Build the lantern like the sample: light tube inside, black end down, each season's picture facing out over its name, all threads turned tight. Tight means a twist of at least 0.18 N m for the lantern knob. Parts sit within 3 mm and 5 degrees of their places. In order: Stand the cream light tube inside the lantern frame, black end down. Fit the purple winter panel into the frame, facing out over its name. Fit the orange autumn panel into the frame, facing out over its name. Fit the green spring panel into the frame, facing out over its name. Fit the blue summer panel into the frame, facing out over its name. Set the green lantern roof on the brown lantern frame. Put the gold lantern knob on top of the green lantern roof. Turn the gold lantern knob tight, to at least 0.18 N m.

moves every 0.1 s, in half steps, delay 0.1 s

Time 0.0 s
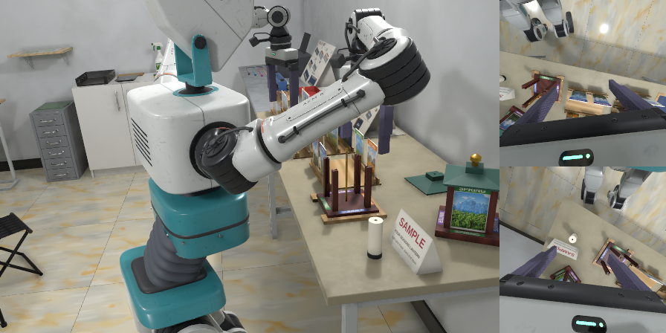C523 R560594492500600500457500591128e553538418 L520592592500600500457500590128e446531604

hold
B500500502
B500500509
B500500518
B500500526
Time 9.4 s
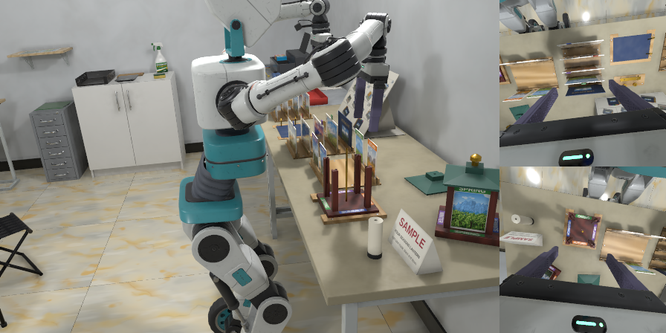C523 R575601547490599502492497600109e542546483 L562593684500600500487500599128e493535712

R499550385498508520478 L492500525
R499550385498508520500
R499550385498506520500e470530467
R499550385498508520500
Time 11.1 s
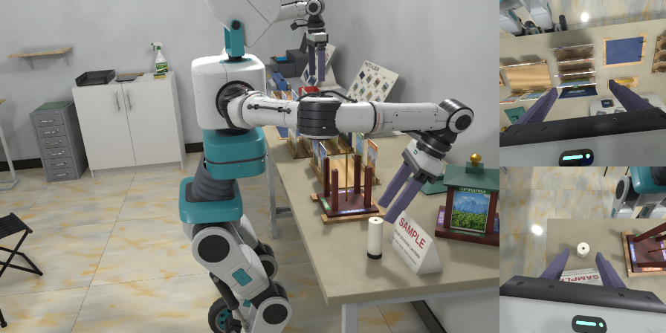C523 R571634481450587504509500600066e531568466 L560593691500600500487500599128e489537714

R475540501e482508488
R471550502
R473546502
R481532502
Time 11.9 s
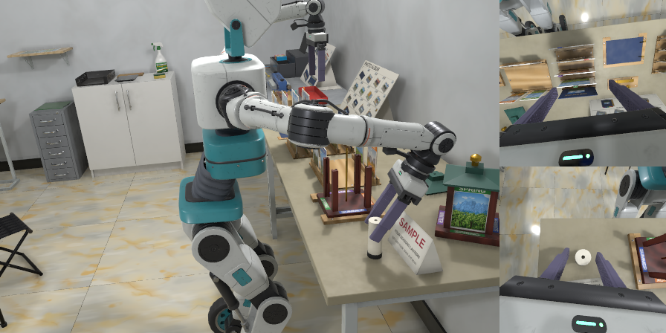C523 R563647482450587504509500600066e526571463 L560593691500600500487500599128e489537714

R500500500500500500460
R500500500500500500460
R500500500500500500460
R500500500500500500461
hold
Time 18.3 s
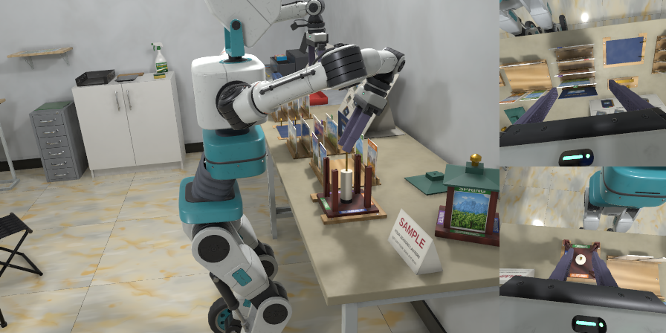C523 R559614549454589496500504600046e547547490 L560593691500600500487500599128e490537714

Re513536495
Re511536494
R500498510498506500484e512530501
R494492546488526491500
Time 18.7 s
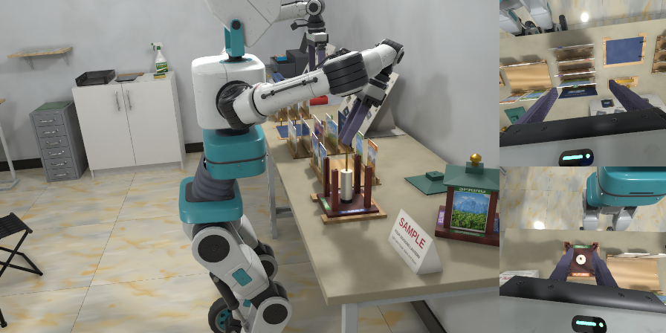C523 R559611549454589496502505600046e549552489 L560593691500600500487500599128e489537714

R490492582480544481500
R487502606478552479500
R488518612482556480500
R487526614484556480500
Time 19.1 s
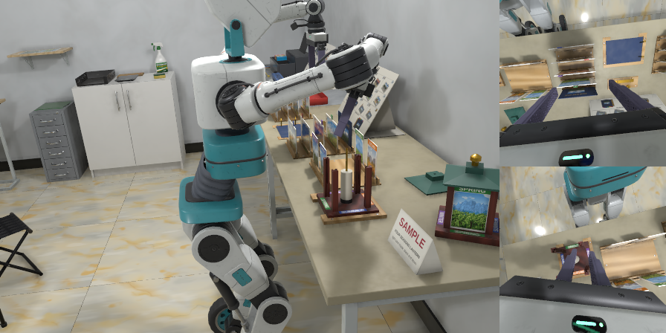C523 R557610565464593496531516594030e553548498 L560593691500600500487500599128e490537714

R487528614486556479500
R487528616488558479500
R487528616492558480500
R487526614495558478500e491466605
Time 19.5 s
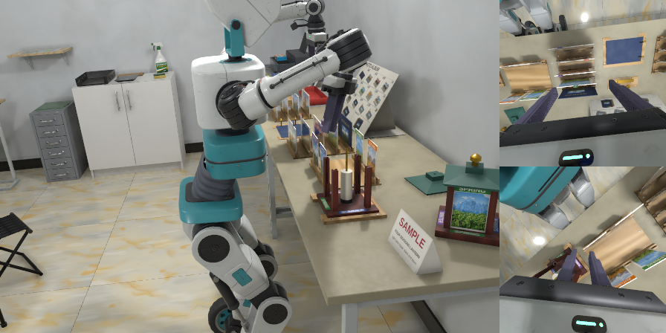C523 R554616589477597497569518570030e556542518 L560593691500600500487500599128e490537714

R487528614495558478500e482466611
R487528616497558479500e475476615
R488528608500556482500e468484608
R493528578502544484500
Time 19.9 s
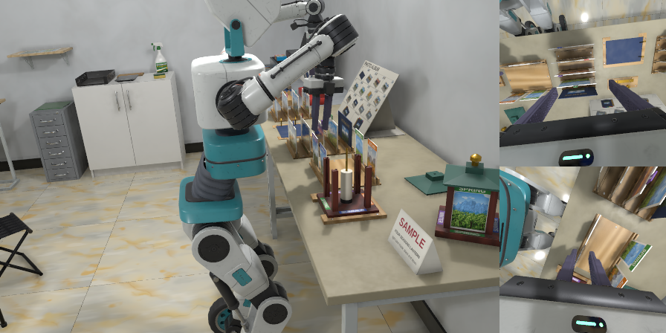C523 R551622614492600498594508533030e552536543 L560593691500600500487500599128e490537714

R498528545503530488500
R502516519503516495500
hold
R502500502
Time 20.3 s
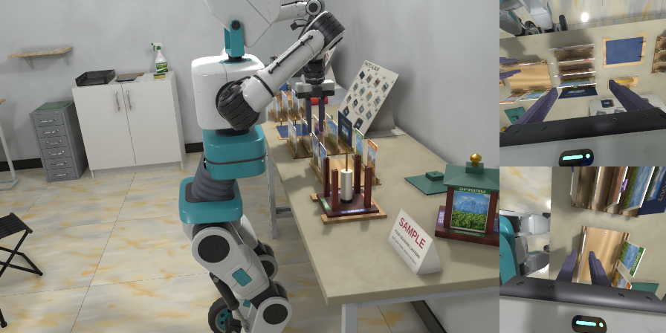C523 R549627626500600499600500509030e548535555 L560593691500600500487500599128e490537714

hold
R500504500
R500514500
R500526500
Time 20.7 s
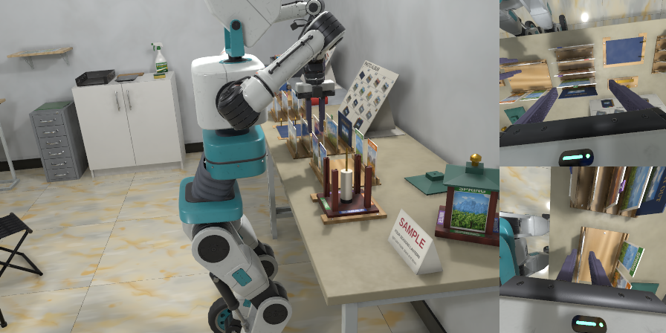C523 R549628626500600500600500509030e548535555 L560593691500600500487500599128e489537714

R500544500
R502554500
R500548500
R500532498
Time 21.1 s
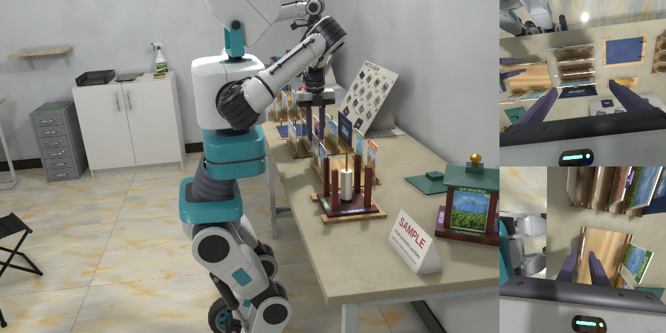C523 R550636626500600500600500509030e550539557 L560593691500600500487500599128e489537714

R500514500
hold
hold
R500500500500500500470
hold
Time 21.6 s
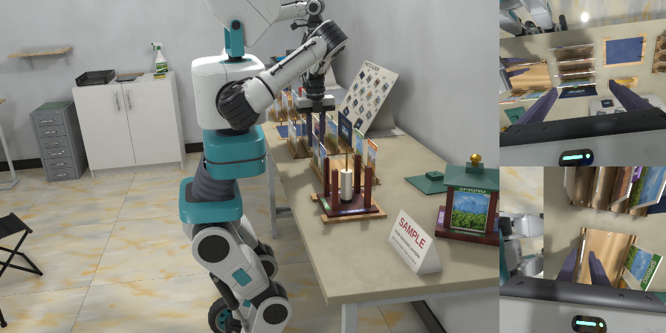C523 R550641626500600500600500509030e550541558 L560593691500600500487500599128e489537714

hold
hold
hold
hold
hold
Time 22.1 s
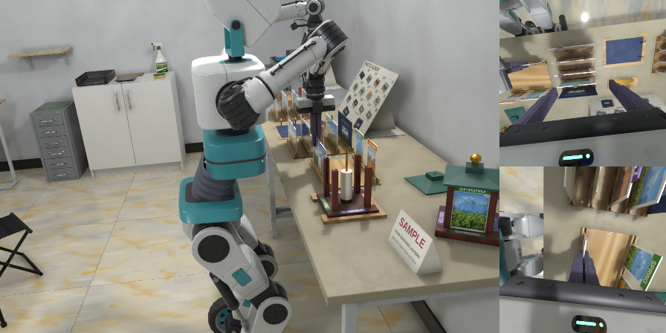C523 R550641626500600500600500509002e550541558 L560593691500600500487500599128e489537714

hold
R500478500
R500450498500504500500
R501418496500516500500
R502398492500532500500
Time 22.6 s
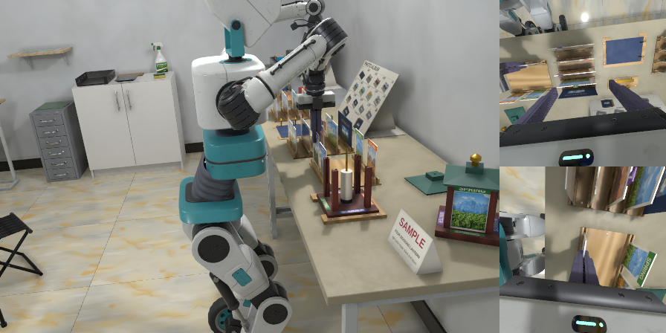C523 R550635626500600500600500508002e550538557 L560593691500600500487500599128e489537714

R502388482500546500500e466438470
R505392470498554500500
R508412444498560500500
R512438417500562502500
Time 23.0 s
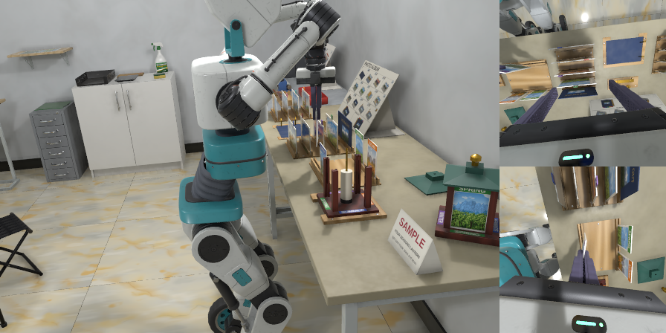C523 R550612622501600500597499476002e543526549 L560593691500600500487500599128e490537714

R517464397500560502500
R518482389498558502500e474468406
R517490385498556500500e467472407
R517490385498556500500e463480406
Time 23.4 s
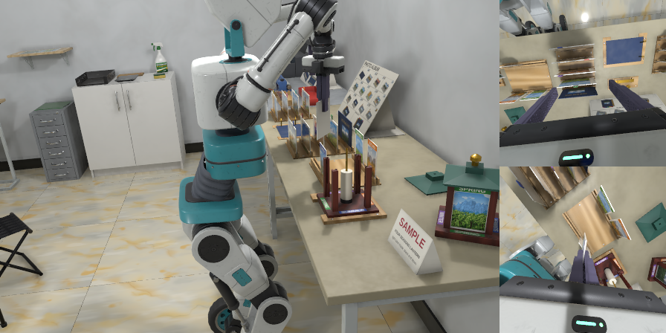C523 R554603601500600501576500435002e538517530 L560592691500600500487500599128e489537714

R517490385498556502500e468496405
R517490385498556502500e479516399
R517494385498558502500e489534393
R517502393498556500500e493546400
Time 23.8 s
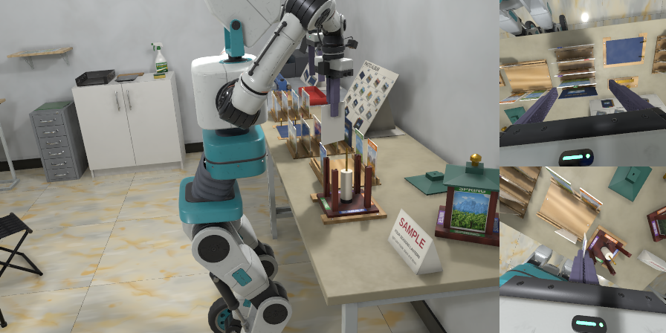C523 R558600576500600501542501409002e531516507 L560593691500600500487500599128e489537714

R512516427498544500500e495536438
R506526464496526501500
R503520488496512501500
hold
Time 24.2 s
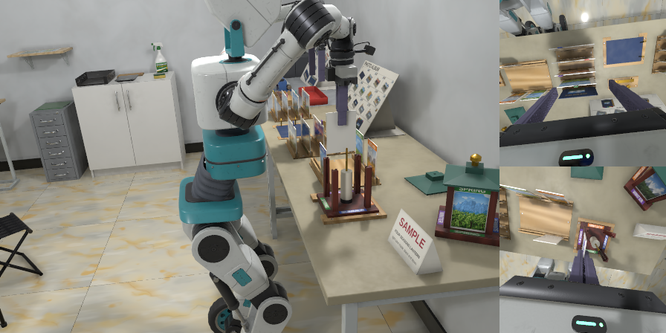C523 R560603560500600500511500401002e530524492 L560592691500600500487500599128e489537714

hold
hold
R502506500500500498500
R504512501
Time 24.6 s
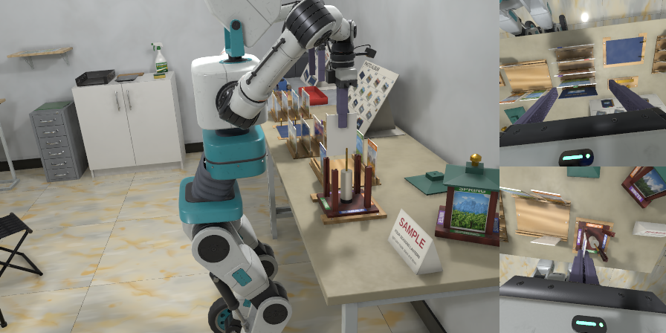C523 R560604560500600500509500400002e530524492 L560592691500600500487500599128e489537714

R502518500
R500526500
R500550500
R500574500
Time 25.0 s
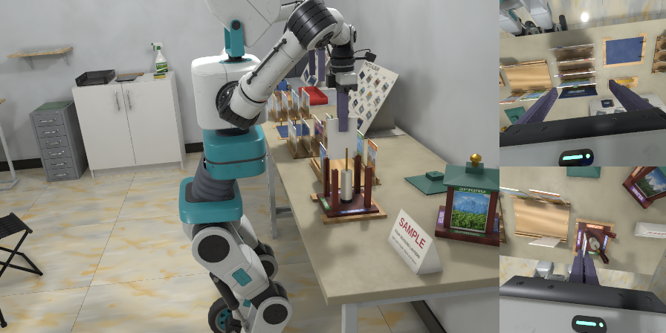C523 R561608560500600500509500400002e532525492 L560593691500600500487500599128e489537714

R500584500e537538498
R500584500e542544497
R500580500e541548499
R500574500e535544500
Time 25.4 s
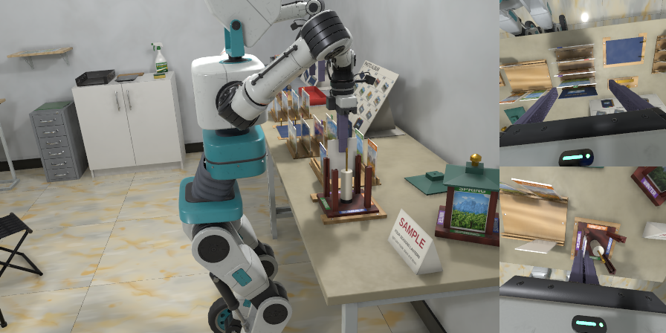C523 R561625560500600500509500400002e539532493 L560592691500600500487500599128e489537714

R500552500
R500528500
R500510500
hold
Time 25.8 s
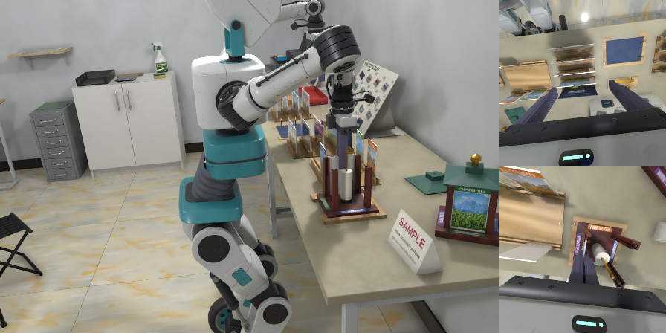C523 R561637560500600500509500400002e545538494 L560593691500600500487500599128e489537714

hold
R500502498500500500516
hold
hold
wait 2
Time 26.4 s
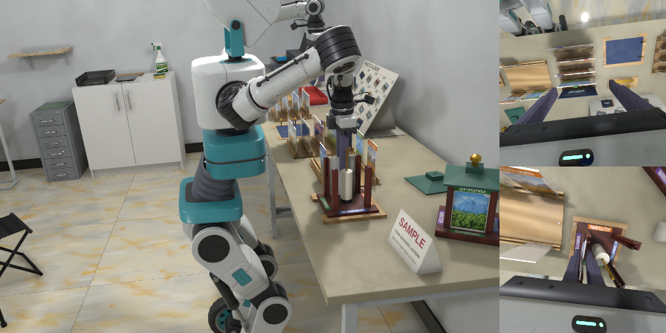C523 R561637560500600500509500400018e545539493 L560593691500600500487500599128e489537714

hold
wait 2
R500476502
R500450502500496500512
R502430500500480500500
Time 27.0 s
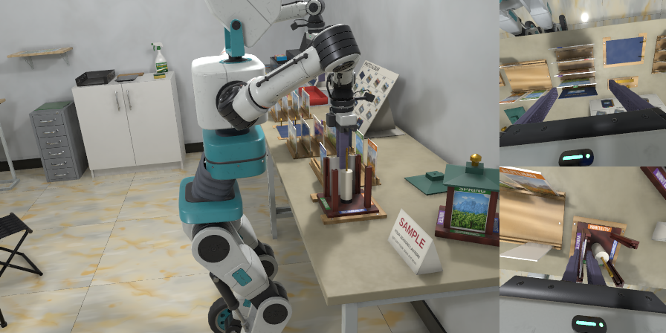C523 R561634560500600500509500400018e544538493 L560593691500600500487500599128e489537714

R505424505500462500500
R521450525500448500500
R541484546500438500500e531502544
R551506558500432502500e544510561
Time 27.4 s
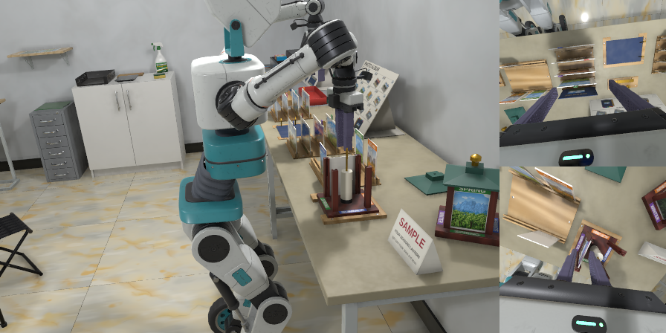C523 R564621564501600500540500408030e542535492 L560592691500600500487500599128e490537714

R554512563500432500500
R554512563500432498500
R554512561500432498500
R554514561500434500500
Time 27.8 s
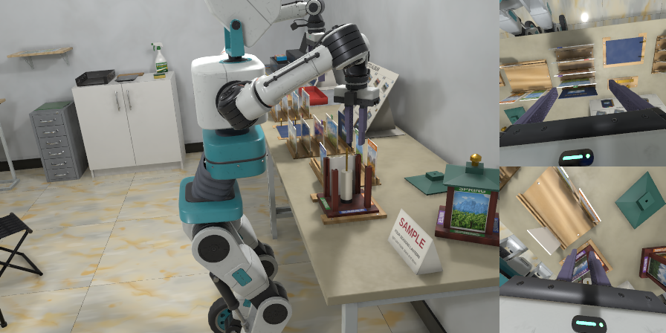C523 R575623577500600500580500440030e551539506 L560593691500600500487500599128e489537714

R556514564500434500500
R556512564502432498500
R553512559502436498500
R541510546500448498500
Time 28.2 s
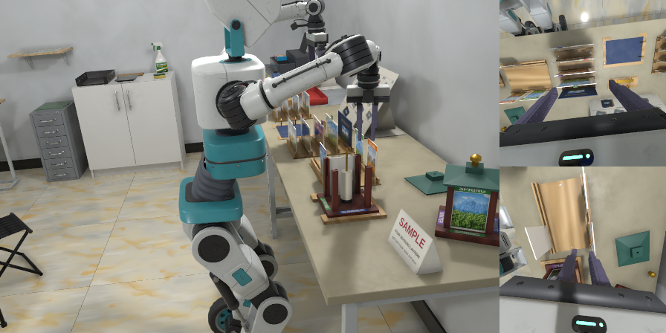C523 R587626591499600500599501486030e559547521 L560593691500600500487500599128e489537714

R528508533500464498500
R515504518502482498500
hold
hold
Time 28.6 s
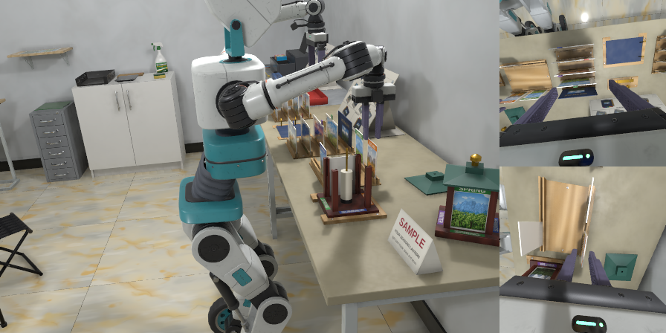C523 R592627597499600500600500509030e561551529 L560593691500600500487500599128e489537714

hold
R502512500
R502528500
R500546500e505512505
